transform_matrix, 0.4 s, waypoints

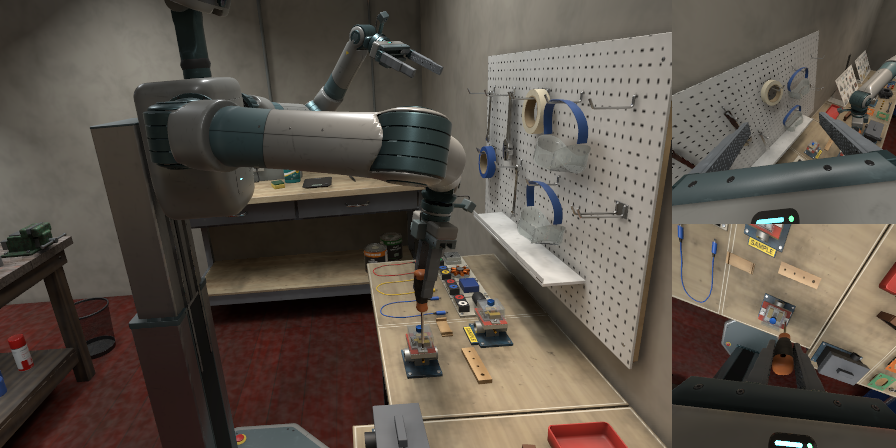R 522 -138 228, -19 -4 -98, 24 -97 -1, 32. L 624 314 693, 63 -63 -46, -71 -71 0, 128. Base. Camera 364 -1041 700, -3 95 -32, 100 0 -9
right matrix: 0.951 0.244 -0.189 0.522 0.241 -0.970 -0.041 -0.138 -0.193 -0.007 -0.981 0.228; gripper: 0.032
left matrix: 0.325 -0.706 0.630 0.624 -0.322 -0.709 -0.628 0.314 0.889 0.001 -0.458 0.693; gripper: 0.128
base: 0.000 0.000 0.000

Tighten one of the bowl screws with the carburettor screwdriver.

right matrix: 0.695 -0.707 -0.131 0.521 -0.694 -0.707 0.136 -0.141 -0.189 -0.004 -0.982 0.227; gripper: 0.023
left matrix: 0.324 -0.706 0.630 0.624 -0.324 -0.709 -0.627 0.314 0.889 0.000 -0.458 0.693
